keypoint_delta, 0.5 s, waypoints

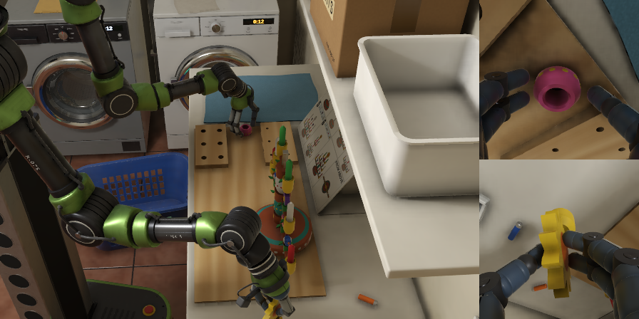R 72 1061 723, 11 99 11, -71 0 71, 11, tips 0 -16 146, 12 11 146, -12 14 145. L 17 1200 1539, 10 99 -10, 68 0 74, 54, tips 0 35 146, 12 -35 147, -12 -35 146. Base. Camera 1233, 0 66 75, 100 0 0

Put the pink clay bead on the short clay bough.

R500500499492500508507499492t500520491i500484493m500482492 L500502500494500494506500507t500494500i500507500m500507500 B500500500
